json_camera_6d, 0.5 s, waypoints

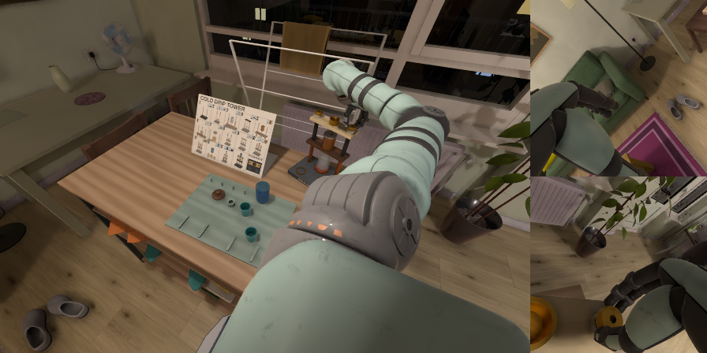R 304 -180 752, 0 69 73, 100 -5 5, 22, tips 12 21 104, 20 54 105, 6 56 106. L -562 227 17, -1 70 72, 89 33 -31, 81, tips 13 10 103, 18 -89 104, 3 -90 105. Base. Head -63 46. Camera 699, 0 -69 -72
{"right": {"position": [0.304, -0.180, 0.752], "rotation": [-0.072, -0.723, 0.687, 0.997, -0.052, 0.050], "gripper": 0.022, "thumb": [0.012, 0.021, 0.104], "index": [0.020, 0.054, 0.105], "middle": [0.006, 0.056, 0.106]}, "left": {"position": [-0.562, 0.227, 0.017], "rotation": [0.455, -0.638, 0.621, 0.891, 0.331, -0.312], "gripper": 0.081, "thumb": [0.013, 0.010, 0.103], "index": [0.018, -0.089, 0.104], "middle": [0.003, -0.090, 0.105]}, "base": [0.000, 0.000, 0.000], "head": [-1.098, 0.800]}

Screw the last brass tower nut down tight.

{"right": {"position": [0.302, -0.180, 0.752], "rotation": [-0.064, -0.719, 0.692, 0.998, -0.045, 0.045], "gripper": 0.031, "thumb": [0.012, 0.016, 0.104], "index": [0.020, 0.058, 0.105], "middle": [0.006, 0.061, 0.106]}, "left": {"position": [-0.563, 0.227, 0.017], "rotation": [0.455, -0.638, 0.621, 0.891, 0.331, -0.312], "gripper": 0.081, "thumb": [0.013, 0.010, 0.103], "index": [0.018, -0.089, 0.104], "middle": [0.003, -0.090, 0.105]}, "base": [0.000, 0.000, -0.001], "head": [-1.096, 0.799]}
